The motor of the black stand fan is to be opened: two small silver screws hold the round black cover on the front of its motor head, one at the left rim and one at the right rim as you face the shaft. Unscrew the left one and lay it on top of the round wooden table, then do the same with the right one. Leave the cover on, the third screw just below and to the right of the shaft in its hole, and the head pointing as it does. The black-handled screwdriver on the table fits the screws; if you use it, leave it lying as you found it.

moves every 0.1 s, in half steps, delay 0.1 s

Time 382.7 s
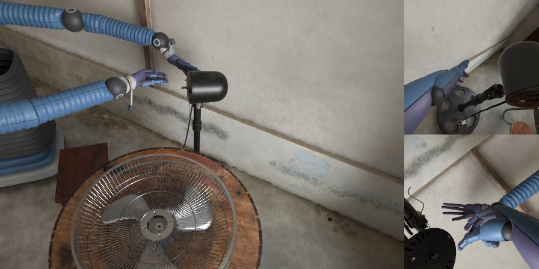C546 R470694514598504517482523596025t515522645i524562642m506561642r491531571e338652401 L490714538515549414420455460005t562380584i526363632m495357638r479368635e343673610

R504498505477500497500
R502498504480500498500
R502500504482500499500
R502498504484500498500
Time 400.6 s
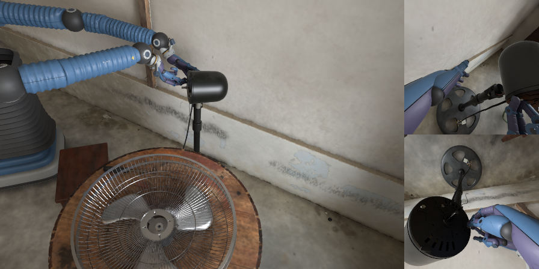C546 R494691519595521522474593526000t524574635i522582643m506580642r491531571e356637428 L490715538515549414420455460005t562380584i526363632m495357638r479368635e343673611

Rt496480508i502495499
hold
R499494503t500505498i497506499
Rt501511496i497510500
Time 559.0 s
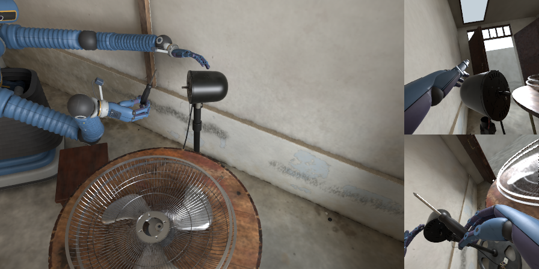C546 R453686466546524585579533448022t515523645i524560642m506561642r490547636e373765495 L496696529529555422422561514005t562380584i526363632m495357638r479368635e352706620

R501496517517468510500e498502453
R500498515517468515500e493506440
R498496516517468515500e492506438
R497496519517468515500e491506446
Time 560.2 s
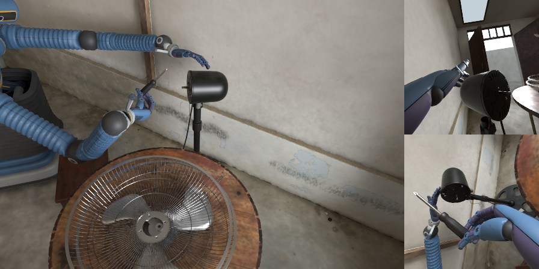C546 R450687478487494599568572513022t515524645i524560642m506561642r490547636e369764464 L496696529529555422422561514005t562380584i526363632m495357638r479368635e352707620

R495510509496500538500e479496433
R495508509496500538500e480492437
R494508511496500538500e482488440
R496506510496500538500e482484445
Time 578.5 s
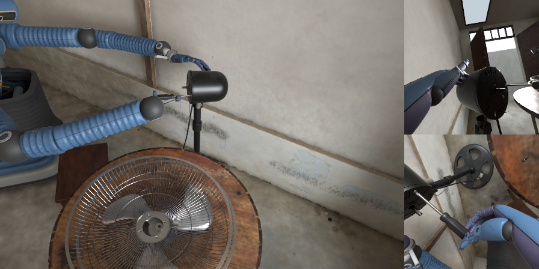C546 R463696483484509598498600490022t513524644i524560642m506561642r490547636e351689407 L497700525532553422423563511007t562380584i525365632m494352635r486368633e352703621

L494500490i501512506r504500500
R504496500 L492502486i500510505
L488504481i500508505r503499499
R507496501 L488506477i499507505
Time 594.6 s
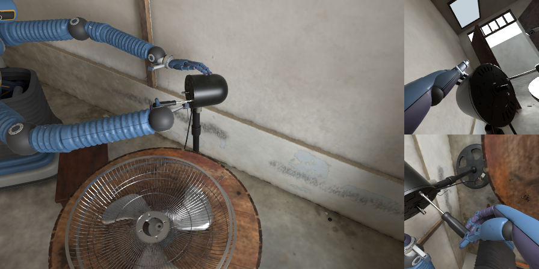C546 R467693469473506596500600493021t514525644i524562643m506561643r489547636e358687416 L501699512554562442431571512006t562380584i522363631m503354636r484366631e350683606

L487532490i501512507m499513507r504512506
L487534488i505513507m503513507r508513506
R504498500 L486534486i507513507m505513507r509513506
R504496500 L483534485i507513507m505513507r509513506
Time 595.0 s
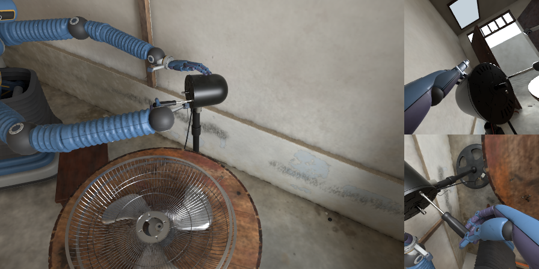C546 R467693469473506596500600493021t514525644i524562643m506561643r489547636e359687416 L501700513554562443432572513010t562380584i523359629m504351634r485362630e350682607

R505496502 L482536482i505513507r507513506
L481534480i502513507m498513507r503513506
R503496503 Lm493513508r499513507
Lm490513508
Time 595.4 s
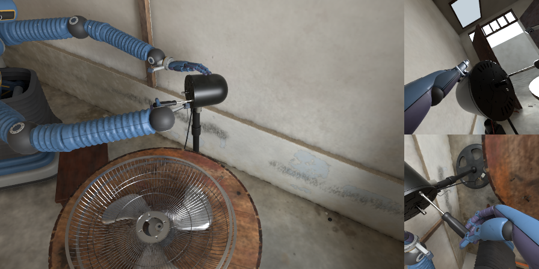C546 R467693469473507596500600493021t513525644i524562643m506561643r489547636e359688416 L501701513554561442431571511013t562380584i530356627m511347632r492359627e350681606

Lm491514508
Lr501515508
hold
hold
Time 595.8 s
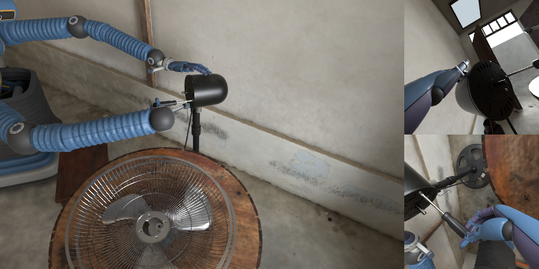C546 R467693469473506596500600493021t514525644i524562643m506561643r489547636e359688416 L501702513554561442431572511014t562380584i529355626m508346631r489358626e350681606

hold
L482528482
hold
Le507548491
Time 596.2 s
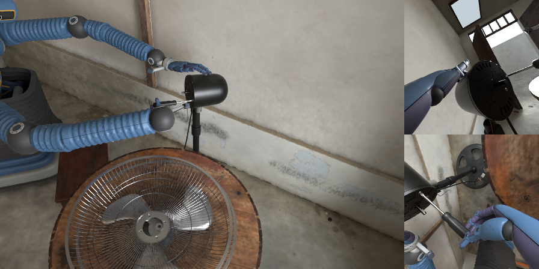C546 R467693469473506596500600493021t514525644i524562643m506561643r489547636e359687416 L501702513554561442431572511014t562380584i528355626m508346631r489357626e350681606

Re506496508
Le508556494
Le508564499
Lm494513508
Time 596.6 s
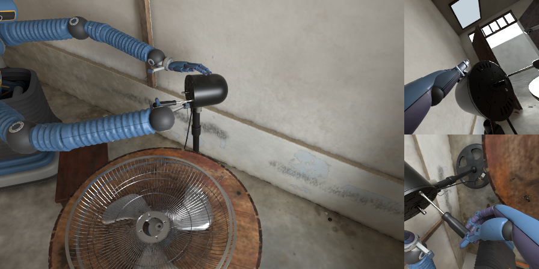C546 R467693469473506596500600493021t514525644i524562643m506561643r489547636e359686416 L501701513554561442432572511013t562380584i528356626m507347631r489358627e350683606

Lm493513508e505562502
Lm492513508
L475534487508504518500e506552498
R508498503 L473534483509504522500e501540493
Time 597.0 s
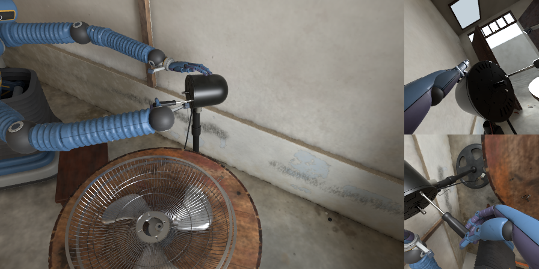C546 R467693469473506596500600493021t513525644i524562643m506561643r489547636e359686416 L502701512555561442432572512014t562380584i528356626m506347631r488358627e351690607

L473538481m493514508
L475540480507504523500m493514508
L474540478
R509498505r501500499 L473542477506504526500
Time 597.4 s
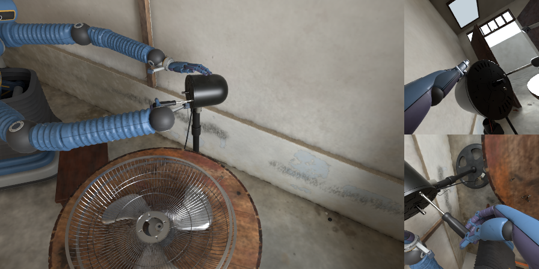C546 R467693469473507596500600493021t513525644i523562643m506561643r489547636e359686416 L501702512554563444431571513017t562380584i527353624m505344629r488356625e351692607

R510498504 L473542477
Rr501499499 L473542477504504526500i504519513
hold
hold
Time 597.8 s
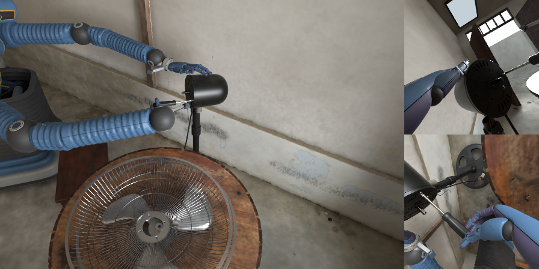C546 R467693469473506596500600493021t513525644i523562643m506561643r490547635e359686417 L500703512554564445431571515020t562380584i526350621m504341627r487353623e351691607

L474538474
hold
hold
L474536474500502530500
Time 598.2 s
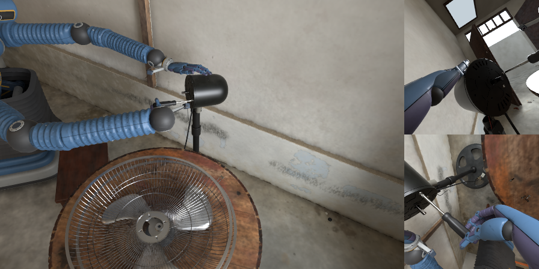C546 R467693469473506596500600493021t513525644i523562643m506561643r490547635e359686417 L501703512554564445432572516020t562380584i526349621m503341626r486352623e351691607

hold
hold
hold
L472538475
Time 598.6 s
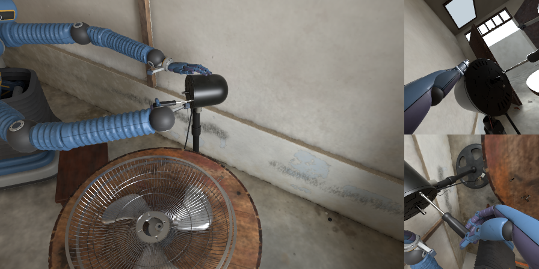C546 R467693469473506596500600493021t513525644i523562643m506561643r490547635e359686417 L501703513555564446432572516020t562380584i525349621m503341626r486353623e351691607

L471540473
L471542473498502533500
L469544472
L469544472
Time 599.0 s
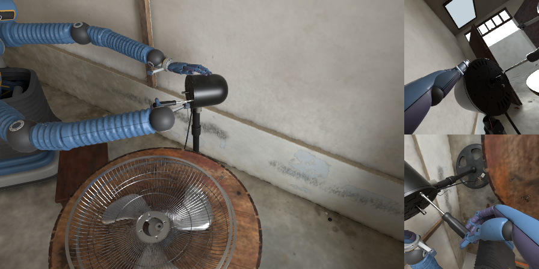C546 R467693469473506596500600493021t513525644i523562643m506561643r490547635e359686417 L501703513555564446432572516021t562380584i525348620m503340626r486352622e351691607

L469544472497502534500
L468546470
L468546470
L468546470498502533500
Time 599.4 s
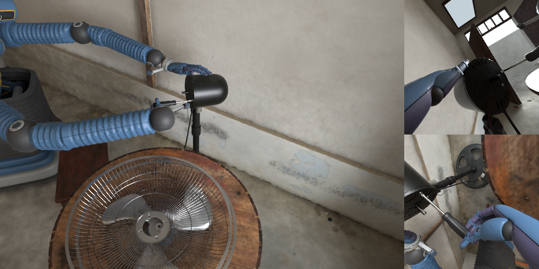C546 R467693469473506596500600493021t513525644i523562643m506561643r490547635e359686417 L500704512554565446432571517023t562380584i525346618m503338624r485350621e351690608

hold
hold
hold
hold
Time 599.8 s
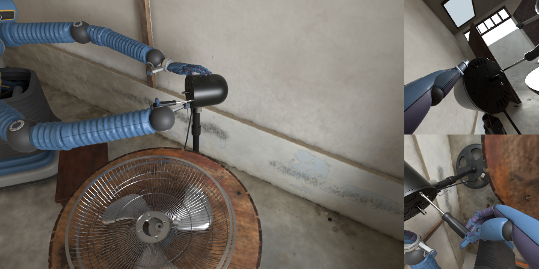C546 R467693469473506596500600493021t513525644i523562643m506561643r490547635e359686417 L500704513554565447432571517024t561380584i524345618m502337624r485349620e351690608

hold
hold
hold
hold
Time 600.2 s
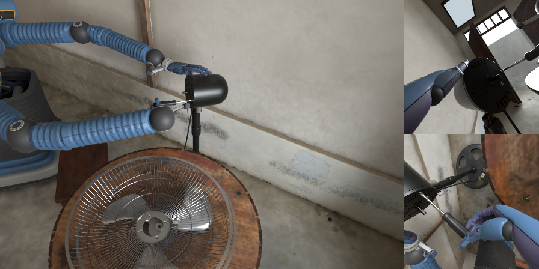C546 R467693469473506596500600493021t513525644i523562643m506561643r490547635e359687417 L500704513554565447432571517024t561380584i524345618m502337624r485350621e351690608

L471546467
R509500507498502496500
R509500507493502494500
R508494510487502495500
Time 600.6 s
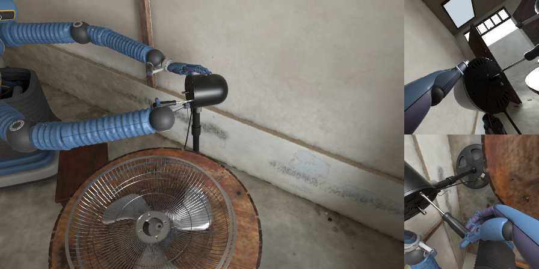C546 R467693469473507596500600493021t513525644i523562643m506561643r490547635e359686417 L500704513555565447432571517023t561380584i524346618m502337624r485350621e351690608

R509492507482500494500
R509494507482500492500
R509496507482500492500
R509496507481500491500
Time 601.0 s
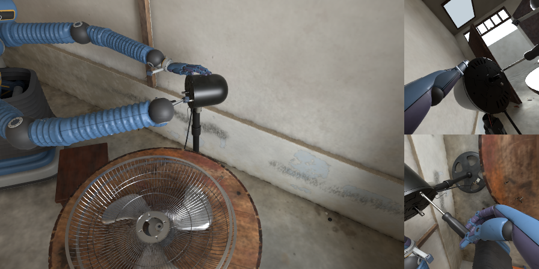C546 R467692469473519594503598482021t513525644i523562643m506561643r490547635e359683418 L500704513555565447432571517023t561380584i524346618m502337624r485350621e351690608

R508496510481500491500
R508494510482500492500
R510494509482500492500
R509498507484500492500
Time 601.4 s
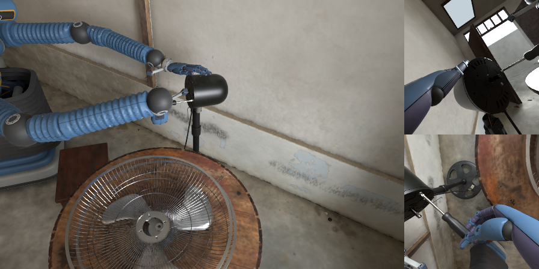C546 R467692469473532591508595469021t513525644i523562643m506561643r490547635e359680418 L500704513555565447432571517023t561380584i524346618m502338624r484350621e351690608

hold
R508498508497502497500
hold
R509498507
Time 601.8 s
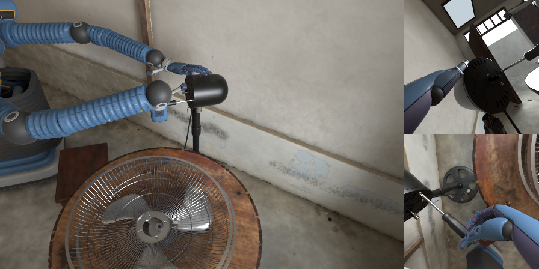C546 R467692469474540588510592461021t513525644i523562643m506561643r490547635e359678418 L500704513555565447432571517023t561380584i524346618m502338624r484350621e351690608

hold
hold
hold
R509500507493500494500
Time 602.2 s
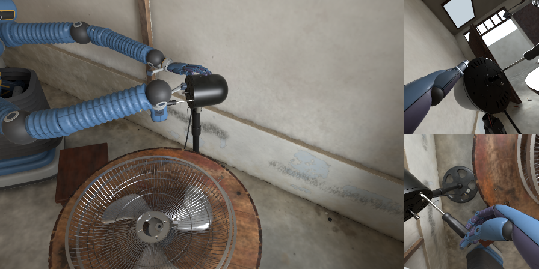C546 R467692469474540588510592461021t513525644i523562643m506561643r490547635e359678419 L500704513555565447432571517023t561380584i524346618m502338624r484350621e351690608

R509498507484500492500
R508496510481500491500
R510496509481498491500e503480514
R509496507479498491500e504478516
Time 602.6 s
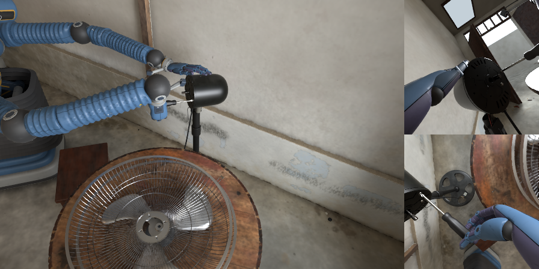C546 R467692470475549584513587453021t513525644i523562643m506561643r490547635e358676419 L500704513555565447432571517023t561380584i524346618m502338624r484350621e351690608

R509496511479500491500e506480515
R507498512479500491500
R509496511481500491500r499500500
R508500510481498491500r499499501
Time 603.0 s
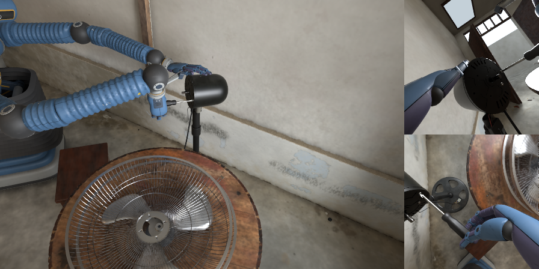C546 R467692470477562575518579441021t513525644i523562643m506561643r490547635e358671420 L500704513555565447432571517023t561380584i524346618m501338624r484350621e351690607

R508496510482498492500
R508498510489500494500r500499501
R509500507496500495500
Rr501500500
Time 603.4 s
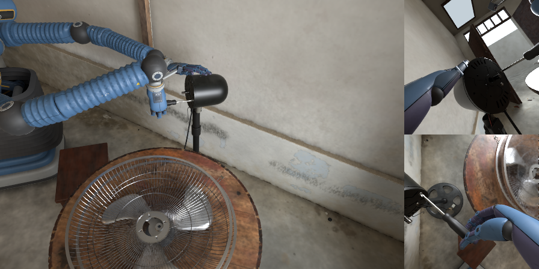C546 R467692470478571567521570432021t512525644i523562643m506561643r489546636e358669420 L500704513555565447432571517023t561380584i524346618m502338624r484350621e351690607

hold
hold
Rr500500499
Rr500500498
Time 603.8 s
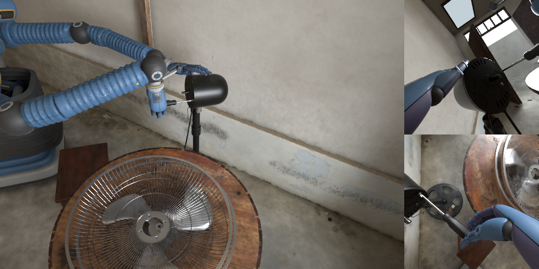C546 R467692470479572566521570432021t512525644i523562643m506561643r490547636e357669420 L500704513555565447432571517023t561380584i524346618m502338624r484350621e351690607

hold
Rr501500498
Rr501499499
Rr501499500
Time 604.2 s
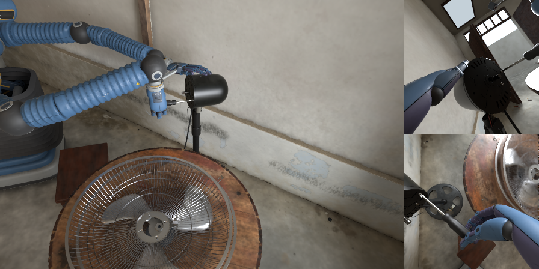C546 R467692470479572566521570432021t512525644i523562643m506561643r489547635e357669420 L500704513555565447432571517023t561380584i524346618m502338624r484350621e351690607

R508498510494500496500
R508498510484498492500
R508496514474498489500
R507496512472498490500e506476519
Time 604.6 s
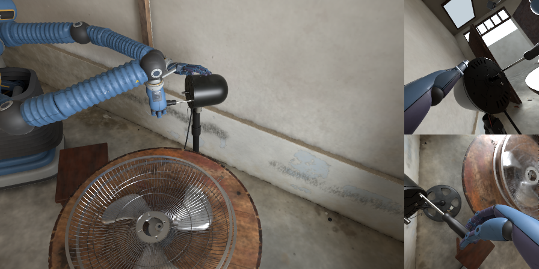C546 R467692470480575562523566428021t513525644i523562643m506561643r490547635e357668421 L500704513555565447432571517023t561380584i524346618m502338624r484350621e351690608

R508496514472498490500
R507498512471498488500
R506498515471498488500
R508500514471498488500
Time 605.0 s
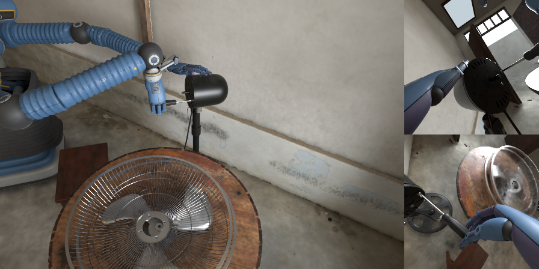C546 R467692471484588545527548416021t513525644i524562643m506561643r490547635e357664422 L500704513555565447432571517023t561380584i524346618m502338624r484350621e351690608

R508500510471496488500
R507500512471496488500
R506498515472498490500e506484519
R506500515472498490500e504480520
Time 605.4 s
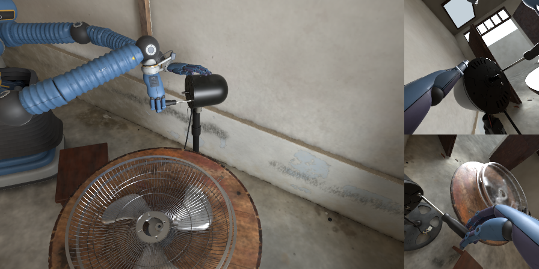C546 R467692471490596525531527409021t513525644i524561643m506561643r490547635e357661424 L500704513555565447432571517023t561380584i524346618m502338624r484350621e351690608

R507502512471496488500
R507502512471496488500
R507502512479498491500
R508500508490498496500
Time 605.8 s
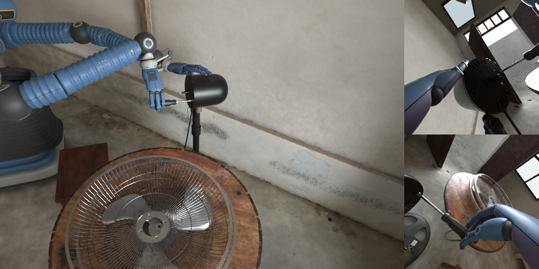C546 R467692471496600505534506406021t513525644i524561643m506561643r490547635e357657426 L500704513555565447432571517023t561380584i524346618m502338624r484350621e351690607

R509502505497498497500
hold
hold
hold
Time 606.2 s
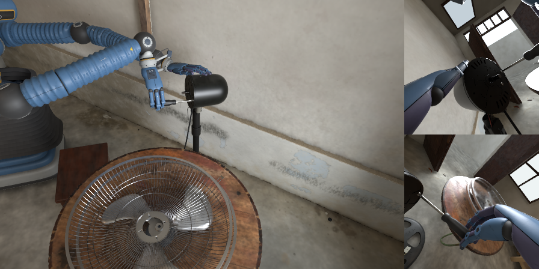C546 R467692471498600500534501406021t513525644i524561643m506561643r490547635e357656427 L500704513555565447432571517023t561380584i524346618m502338624r484350621e351690607

hold
hold
L472544468495502535500
L473540470494502533500
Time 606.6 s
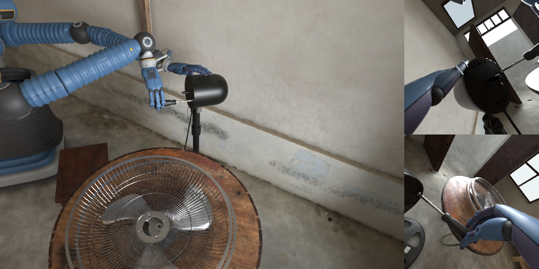C546 R467692471498600500534501406021t513525644i524561643m506561643r490547635e357656427 L500704513555565447432571517023t561380584i524346618m502338624r484350621e351690607

R506500504 L474538474
L474536474494502533500
L475534476
R504500505 L476534479495502530500
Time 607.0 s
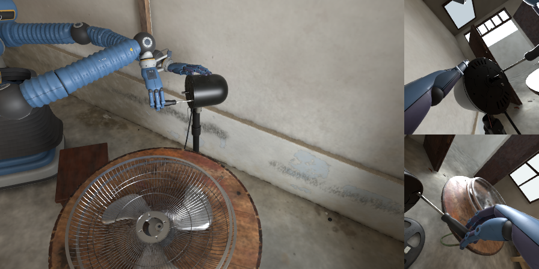C546 R466693471498600500534501406021t513525644i524561643m506561643r490547635e356656426 L500704512555564446432572517022t561380584i524347619m502338625r485351621e351691607

L477532481497502529500
Rr499499500 L477532481
L477532481
Rr499498501
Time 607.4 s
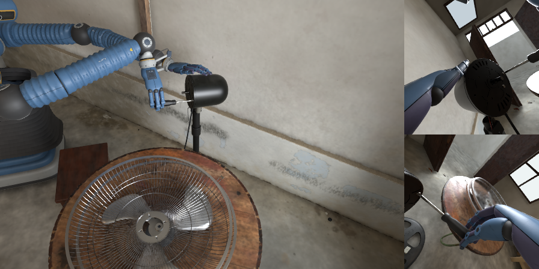C546 R466693471498600500534501406021t513525644i524561643m506561643r490547635e356656426 L501703512555563445432572515020t562380584i526349621m503341627r486353623e351692607

L477536481500502526500
Rr501498500
L478536483
hold
